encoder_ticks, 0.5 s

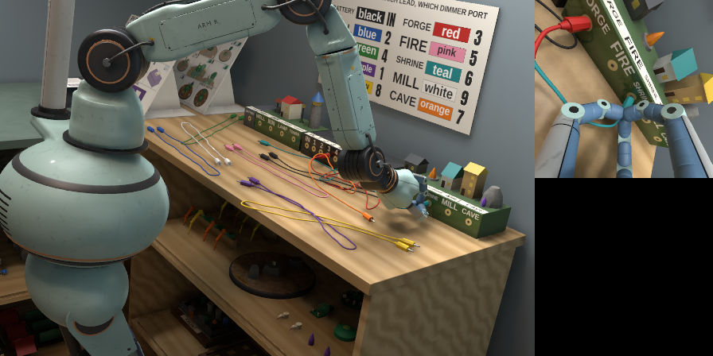R joints 33 56 99 -48 -46 80, 621 -267 31, 87 5 -50, 30 -85 44, 1, tips 0 -9 133, 5 3 131, -9 6 133. Torso joints 311. Base. Camera -436 -1158 539, 54 77 -34, 84 -54 11
2425,2681,3177,1500,1521,2954,1,0,-9,133,5,3,131,-9,6,133,311,0,0,2048

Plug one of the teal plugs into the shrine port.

2415,2690,3149,1499,1535,2968,0,0,-4,130,3,1,129,-3,1,128,312,0,0,2048
